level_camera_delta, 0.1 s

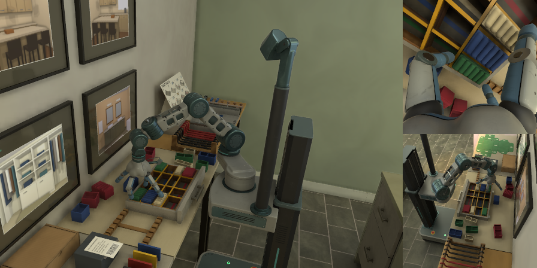R -227 891 1309, -1 100 1, -40 1 -92, 95, tips 0 -57 158, 120 0 142, 0 57 157, -117 0 144. Base. Camera 1749, 3 41 91, 100 -7 0

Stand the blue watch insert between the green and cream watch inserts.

R487490528500494500501t500500500i503500497m500501500r494500495 B500500500
